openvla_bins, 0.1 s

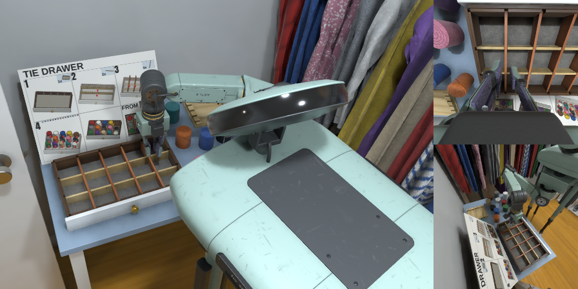R -197 15 1277, -12 69 72, -89 25 -38, 17. Base. Camera 1056, 12 -69 -72

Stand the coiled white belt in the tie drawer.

128 128 128 128 128 128 36 124 128 128
